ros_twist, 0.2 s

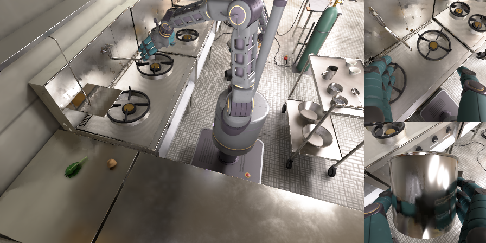R 115 -864 874, 59 -43 -68, -66 -75 -9, 177, tips 0 -107 233, 37 100 235, 0 98 235, -37 94 235. L 651 -147 1196, 46 -41 -79, -66 -75 1, 202, tips 0 120 231, 37 -117 235, 0 -117 235, -37 -117 235. Camera 84 1042 1995, 20 -60 -78, -95 -30 -2

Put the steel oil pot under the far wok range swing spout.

right_twist: {linear: {x: 0.198, y: 0.016, z: 0.141}, angular: {x: -0.19, y: -0.25, z: 0.59}}
right_gripper: {position: 0.162}
right_thumb: {thumb_x: 0.000, thumb_y: 0.000, thumb_z: 0.000}
right_index: {index_x: 0.000, index_y: 0.000, index_z: 0.000}
right_middle: {middle_x: 0.000, middle_y: 0.000, middle_z: 0.000}
right_ring: {ring_x: 0.000, ring_y: 0.000, ring_z: 0.000}
left_twist: {linear: {x: 0.000, y: 0.000, z: 0.000}, angular: {x: 0.00, y: 0.00, z: 0.00}}
left_gripper: {position: 0.202}
left_thumb: {thumb_x: 0.000, thumb_y: 0.000, thumb_z: 0.000}
left_index: {index_x: 0.000, index_y: 0.000, index_z: 0.000}
left_middle: {middle_x: 0.000, middle_y: 0.000, middle_z: 0.000}
left_ring: {ring_x: 0.000, ring_y: 0.000, ring_z: 0.000}
